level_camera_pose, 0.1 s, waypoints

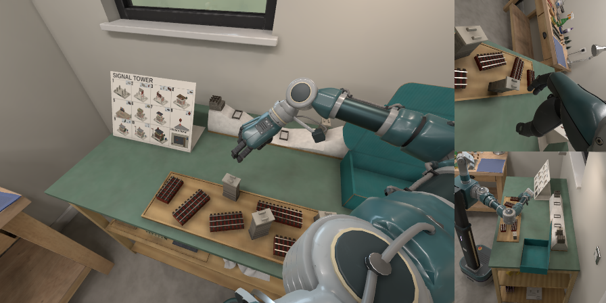R 68 414 396, -19 94 29, -84 0 -54, 68, tips 15 5 124, 24 88 125, 6 88 125, -10 40 66, -22 39 59. Base. Head -42 46. Camera 608, 0 72 69, 100 0 0
R517604349481594529416500446068t500500500i500500500m500500500r500500500l500500500 B500500500 E500500

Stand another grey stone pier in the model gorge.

R508607343470592524437500423068l500499499 E503499
